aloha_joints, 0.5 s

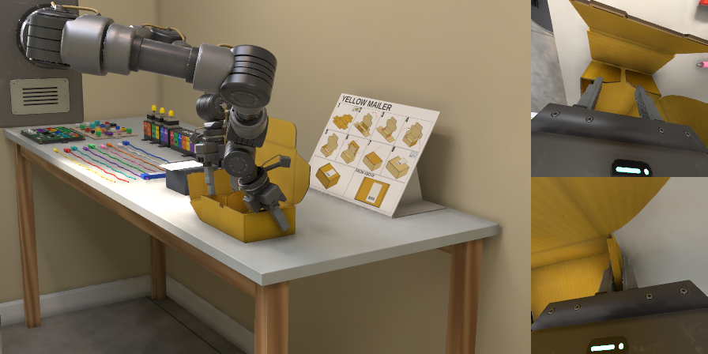R joints 81 27 -121 99 -36 -41 -39, 582 -183 31, 54 8 -84, 17 -99 1, 11. L joints 81 9 -101 88 -66 -9 88, 508 18 77, 4 -18 -98, 98 20 1, 57. Torso joints 845. Base. Camera -184 -1917 595, 37 90 -23, 92 -38 1
[1.405, 0.154, -1.763, 1.527, -1.160, -0.158, 1.540, 0.52, 1.411, 0.477, -2.115, 1.725, -0.628, -0.712, -0.689, 0.10, 0.845, 0.000, 0.000, 0.000]

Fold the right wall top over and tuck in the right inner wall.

[1.392, 0.143, -1.775, 1.499, -1.152, -0.159, 1.524, 0.53, 1.365, 0.471, -2.133, 1.676, -0.543, -0.730, -0.753, 0.09, 0.844, 0.000, 0.000, 0.000]
